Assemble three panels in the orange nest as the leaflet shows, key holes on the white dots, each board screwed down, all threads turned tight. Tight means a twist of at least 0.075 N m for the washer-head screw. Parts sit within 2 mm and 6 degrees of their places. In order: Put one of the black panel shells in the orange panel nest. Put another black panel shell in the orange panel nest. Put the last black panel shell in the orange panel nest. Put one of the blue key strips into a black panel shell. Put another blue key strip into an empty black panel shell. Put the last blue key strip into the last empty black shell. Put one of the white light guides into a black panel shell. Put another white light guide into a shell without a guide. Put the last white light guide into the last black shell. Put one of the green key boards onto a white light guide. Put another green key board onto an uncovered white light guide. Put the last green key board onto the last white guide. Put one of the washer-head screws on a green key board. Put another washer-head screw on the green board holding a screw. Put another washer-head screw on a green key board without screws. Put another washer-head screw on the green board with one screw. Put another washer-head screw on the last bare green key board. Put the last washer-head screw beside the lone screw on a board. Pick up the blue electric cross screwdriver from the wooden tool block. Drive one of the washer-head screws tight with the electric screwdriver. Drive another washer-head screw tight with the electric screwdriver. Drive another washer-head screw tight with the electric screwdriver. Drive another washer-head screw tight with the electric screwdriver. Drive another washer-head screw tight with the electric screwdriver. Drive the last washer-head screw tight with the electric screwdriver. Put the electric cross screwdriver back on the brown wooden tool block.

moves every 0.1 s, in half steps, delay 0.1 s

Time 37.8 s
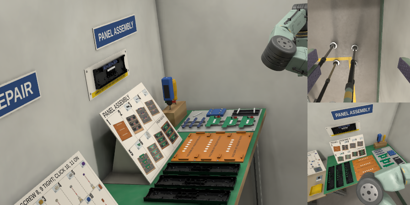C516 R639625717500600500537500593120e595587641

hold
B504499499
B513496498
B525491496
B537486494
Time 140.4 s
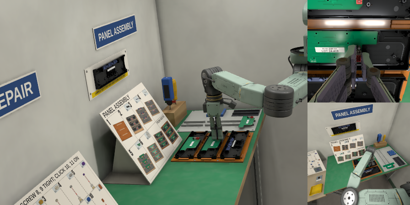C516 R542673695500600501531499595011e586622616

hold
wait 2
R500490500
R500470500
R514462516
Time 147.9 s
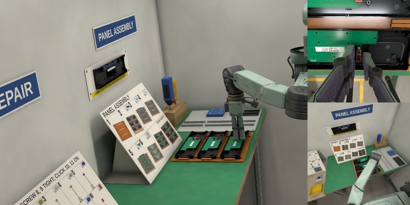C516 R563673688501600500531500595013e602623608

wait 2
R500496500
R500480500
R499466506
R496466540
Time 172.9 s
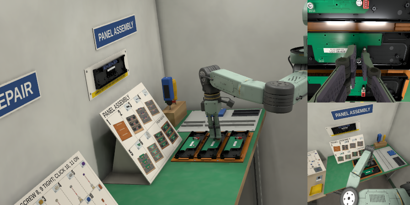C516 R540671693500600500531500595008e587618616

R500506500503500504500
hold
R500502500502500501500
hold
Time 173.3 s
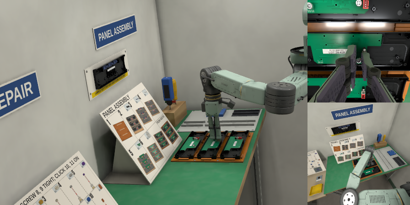C516 R540672693498600502532499595008e588619615

hold
R500498500500500500505
hold
R500500500
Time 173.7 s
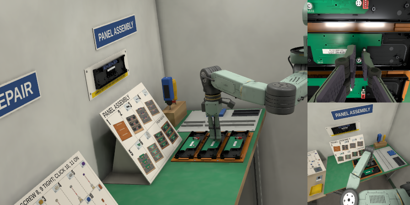C516 R540672693498600502532499595013e588619615

hold
R500490500
R500470500500500500497
R501464525
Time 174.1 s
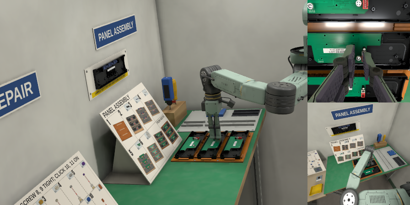C516 R540669693498600502532499595013e588618615

R504476569
R506490601
R507500613
R506504610498500499500
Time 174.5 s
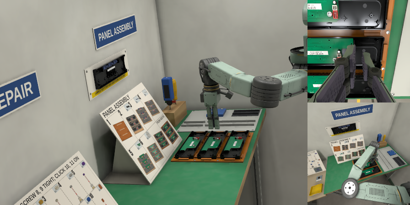C516 R541666711498600501532499595010e574613626

R506504610
R506504610
R509504609
R508504611
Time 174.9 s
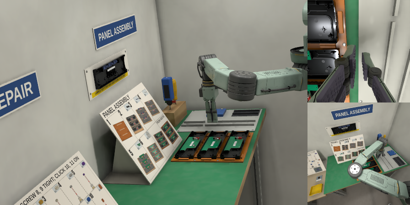C516 R542667735499600500532500595010e558611646

R506504610
R506504610
R507502608501500498500
R508502611
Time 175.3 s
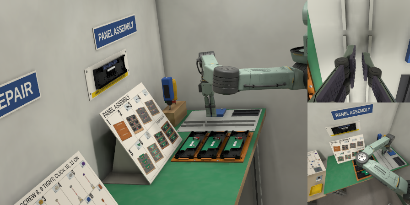C516 R543667756499600500532500595010e551610663

R506504610
R505504607
R504504600
R503504584
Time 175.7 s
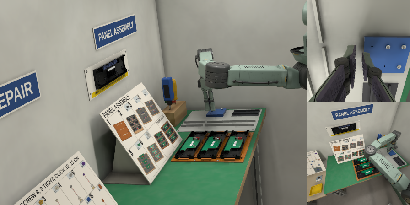C516 R544668782500600500531500595010e546610692

R504502564
R502500537
R500500513500500500500
hold
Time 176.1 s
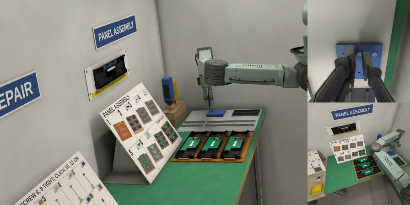C516 R545669792500600500531500595010e546610701

hold
hold
hold
R500512500502500501504
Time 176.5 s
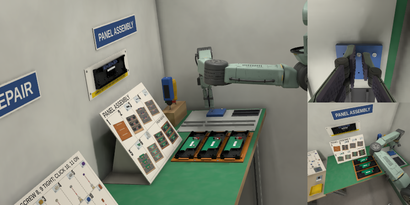C516 R545669791500600500531500595010e546610701

R500524500504500502500
R500528500
R500524500
R500514500
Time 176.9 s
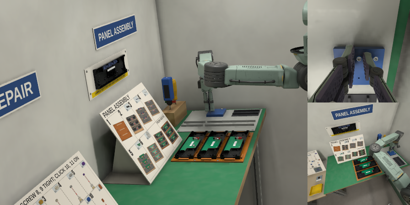C516 R545674791499600501531499595014e546613700

hold
hold
R500502500500500500492
hold
hold
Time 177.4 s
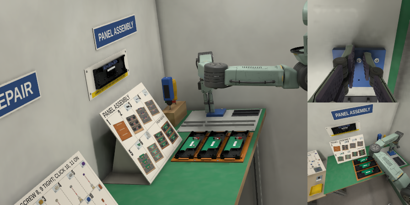C516 R545674791499600501531499595010e546613700

hold
hold
hold
R499500502500500500497
hold
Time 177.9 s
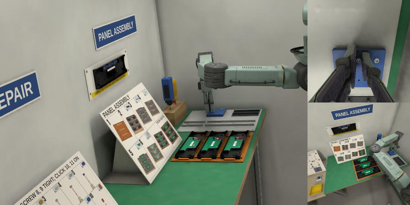C516 R545674791499600501531499595008e546613700

R500498500
R500492500
R500482500
R500472500
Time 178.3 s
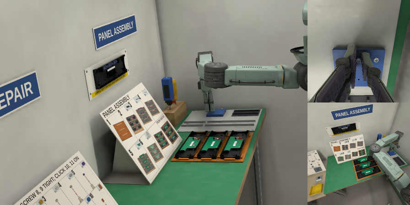C516 R545673792499600501531499595008e546612700

R498468477e499494479
R493476437e497496438
R491484404
R490492393
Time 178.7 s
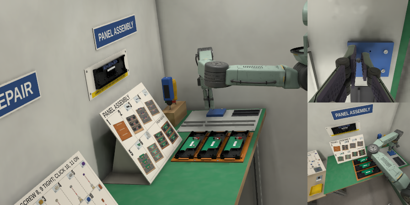C516 R544667780499600502531499595008e546610689

R489498390
R489500390
R491500391
R489498390
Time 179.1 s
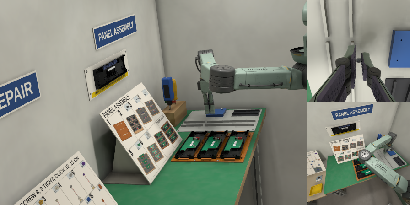C516 R542667756499600502531499595008e550611665

R489498392
R489500390
R491500391
R489500390496500498500
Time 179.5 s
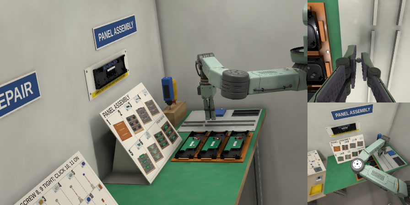C516 R540666733499600502531499595008e560612644

R489498390
R489498392
R489500390
R491500391
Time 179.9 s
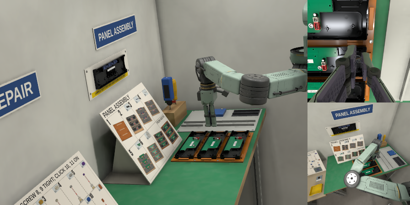C516 R538666709500600501531499595008e574614626

R490498393
R489498392
R488502394
R491508400
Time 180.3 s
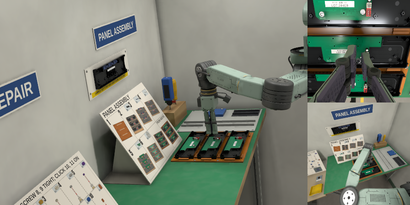C516 R536666686500600501532499595008e590616614

R493518423
R497530465
R497528492
R500514500
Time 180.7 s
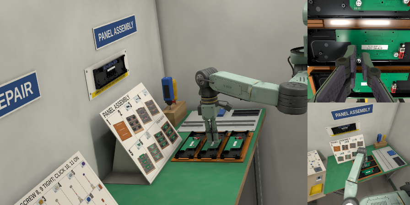C516 R535671676500600501532499595008e597619610

hold
R500500500
hold
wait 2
R500502500502500501500
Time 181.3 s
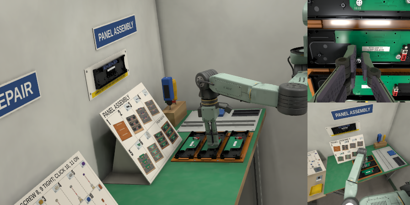C516 R535672676500600500531500595008e597619610

R500506500
R500508500502500501500
R500508500
hold
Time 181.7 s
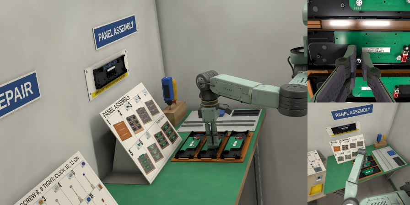C516 R535673676499600502531499595008e597621610

R500502500
hold
hold
R500500500500500500506
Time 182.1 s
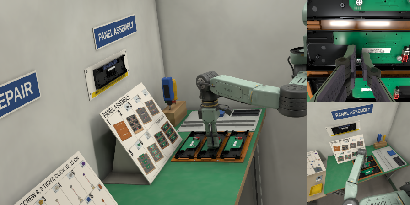C516 R535673676499600501531499595008e597621610

hold
hold
hold
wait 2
R500496500
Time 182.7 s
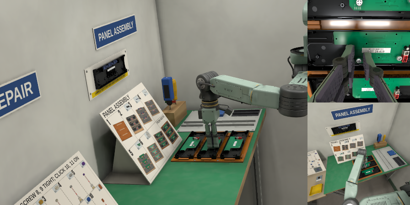C516 R535673676499600501532499595014e598621610

R500480500
R501464507
R509466545
R518480585
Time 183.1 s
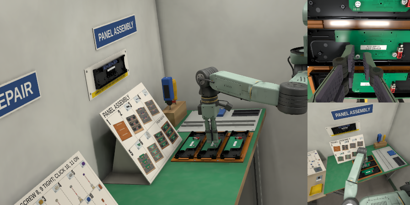C516 R536668680499600502531499595014e595618611

R519494605
R521500611
R523502607e426496555
R522502605
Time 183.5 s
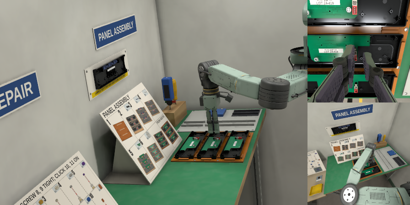C516 R540667703499600501531499595014e580615621

R520502608
R519502610
R521502606
R523502607500500500500
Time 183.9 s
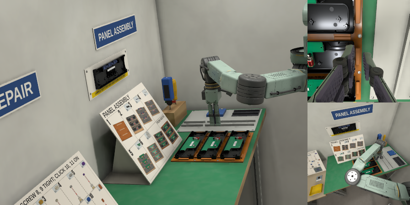C516 R545667726499600501532499595014e564613637

R521502606
R520502608
R522502609
R522502609
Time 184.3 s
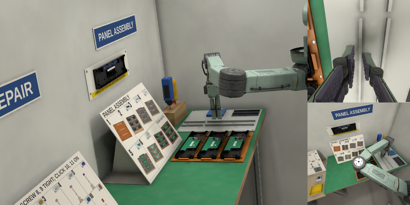C516 R549668749499600500531500595014e552610659

R521502606500500500500
R521502606
R521502606
R520502604
